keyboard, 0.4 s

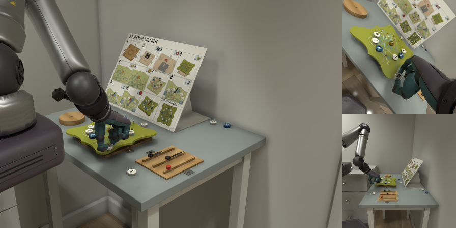R -159 460 898, 0 100 0, 43 0 90, 9, tips 18 30 107, 18 62 108, 7 44 65, -10 41 58, -21 41 53. Base. Camera 507, 1 37 93, 100 -2 0

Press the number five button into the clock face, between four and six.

> a22 r4 w47 q1 x9 middle 0 0 -2 ring 0 1 -2 little 0 0 -1
